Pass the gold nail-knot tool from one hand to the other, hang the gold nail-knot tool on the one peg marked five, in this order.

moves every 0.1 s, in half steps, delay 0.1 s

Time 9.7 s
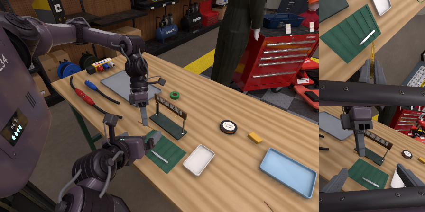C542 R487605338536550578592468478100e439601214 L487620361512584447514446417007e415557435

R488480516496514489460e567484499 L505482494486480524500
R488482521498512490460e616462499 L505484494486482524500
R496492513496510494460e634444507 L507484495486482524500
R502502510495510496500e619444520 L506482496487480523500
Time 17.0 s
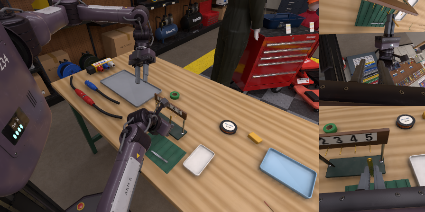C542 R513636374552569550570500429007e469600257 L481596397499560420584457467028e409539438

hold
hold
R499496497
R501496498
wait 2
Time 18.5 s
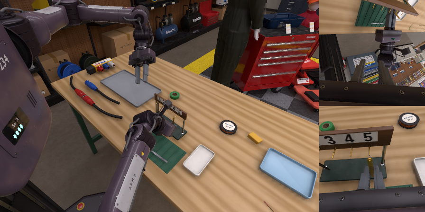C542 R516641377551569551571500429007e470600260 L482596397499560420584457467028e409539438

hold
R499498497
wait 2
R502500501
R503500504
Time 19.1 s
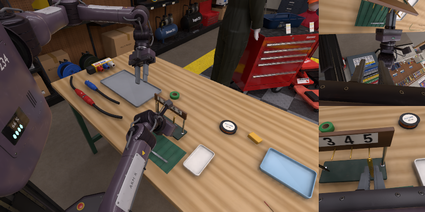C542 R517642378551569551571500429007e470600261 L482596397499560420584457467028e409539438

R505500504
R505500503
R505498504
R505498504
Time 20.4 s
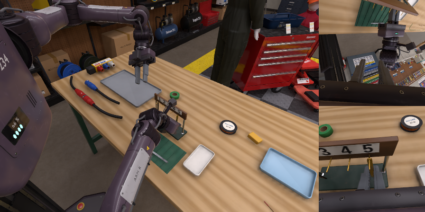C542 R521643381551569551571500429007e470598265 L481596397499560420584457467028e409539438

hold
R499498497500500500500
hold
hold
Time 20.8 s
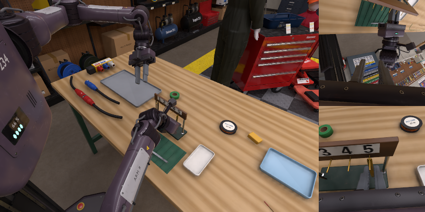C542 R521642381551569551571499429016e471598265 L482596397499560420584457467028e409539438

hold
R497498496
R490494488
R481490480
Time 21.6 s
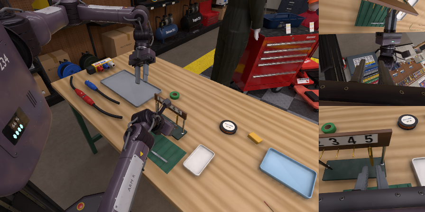C542 R514638375551569551571500429016e469600259 L482596397499560420584457467028e409539438

R461450461
R465452463
R472462471
R481472480
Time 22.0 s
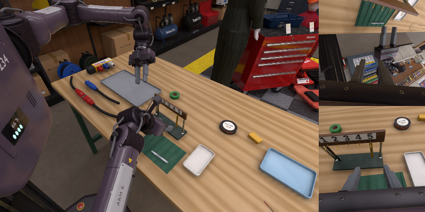C542 R506627367551569551571500429050e468601251 L481596397499560420584457467028e409539438

hold
R497496496
hold
hold
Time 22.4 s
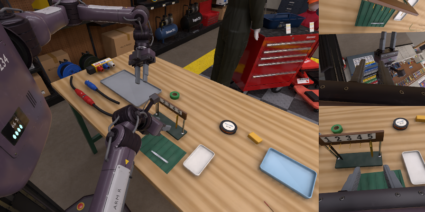C542 R505625366551569551571499429050e467601249 L481596397499560420584457467028e409539438

hold
hold
hold
hold
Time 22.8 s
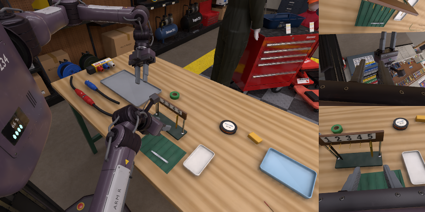C542 R505625366551569551571499429050e467601249 L481596397499560420584457467028e409539438

hold
hold
hold
hold
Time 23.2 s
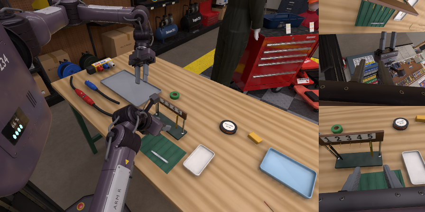C542 R505625366551569551571499429050e467601249 L481596397499560420584457467028e409539438

done
